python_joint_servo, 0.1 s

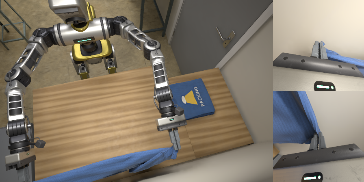R joints 102 23 -78 39 -122 35 -66, 796 -266 498, 97 2 -23, 23 0 97, 4. L joints 107 27 -91 37 -107 31 21, 790 310 511, 97 1 -22, 1 -100 0, 3. Torso joints 441. Base. Camera 804 125 1223, -36 11 -93, 22 97 3
right.servo_j([1.773, 0.408, -1.357, 0.676, -2.124, 0.612, -1.144])
right.gripper.move(0.004)
left.servo_j([1.872, 0.473, -1.589, 0.652, -1.876, 0.546, 0.366])
left.gripper.move(0.003)
torso.move(0.441)
base.move(0.000, 0.000, 0.000)

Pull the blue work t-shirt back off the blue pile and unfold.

right.servo_j([1.773, 0.409, -1.358, 0.679, -2.128, 0.610, -1.141])
right.gripper.move(0.000)
left.servo_j([1.873, 0.473, -1.590, 0.653, -1.880, 0.546, 0.372])
left.gripper.move(0.002)
